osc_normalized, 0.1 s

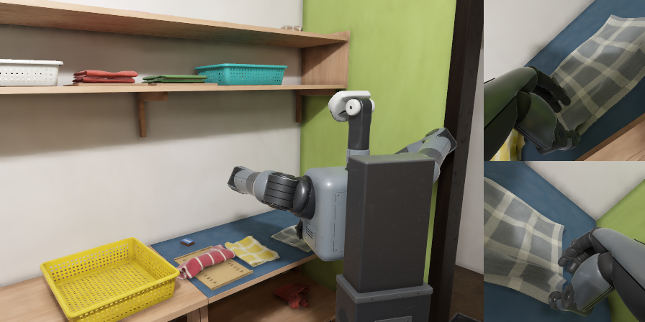R 549 -199 52, 10 2 -99, 95 31 11, 40, tips 17 18 123, 26 75 125, 6 75 125, -15 75 121. L 414 -7 52, 9 4 -99, -92 -39 -10, 40, tips 17 -18 124, 26 -75 124, 6 -75 125, -15 -75 121. Base. Camera -868 504 663, 96 -17 -20, -18 -98 -2

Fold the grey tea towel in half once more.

[-0.013, -0.006, 0.056, 0.000, 0.000, 0.000, 0.14, 0.000, 0.000, 0.000, 0.000, 0.000, 0.000, 0.000, 0.000, 0.000, 0.000, 0.000, 0.000, -0.013, -0.003, 0.056, 0.000, 0.000, 0.000, 0.17, 0.000, 0.000, 0.000, 0.000, 0.000, 0.000, 0.000, 0.000, 0.000, 0.000, 0.000, 0.000, 0.000, 0.000, 0.000]
